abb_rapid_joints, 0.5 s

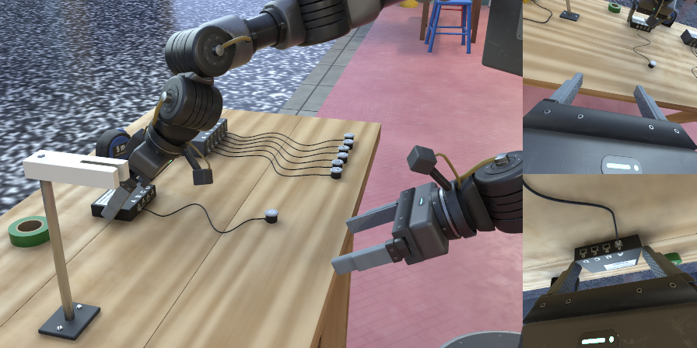R joints 78 5 -78 21 -58 -43 135, 788 -292 21, 42 -41 -81, 70 71 0, 110. L joints 87 34 -123 109 7 -29 -90, 599 64 63, 61 -63 -49, -72 -69 0, 92. Torso joints 698. Camera 1010 583 467, -43 -80 -42, -88 48 -1
T_ROB_R: MoveAbsJ [78.4,4.9,-77.7,20.5,-57.7,-43.1,135.1], vmax, fine, tool0;
T_ROB_R: g_MoveTo 110.0;
T_ROB_L: MoveAbsJ [86.6,33.8,-123.1,109.0,6.8,-29.1,-90.0], vmax, fine, tool0;
T_ROB_L: g_MoveTo 92.0;
Set_torso [698.2];

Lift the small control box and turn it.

T_ROB_R: MoveAbsJ [78.5,4.8,-77.6,20.1,-57.5,-43.1,134.7], vmax, fine, tool0;
T_ROB_R: g_MoveTo 67.5;
T_ROB_L: MoveAbsJ [86.6,33.8,-123.1,109.0,6.7,-29.1,-89.9], vmax, fine, tool0;
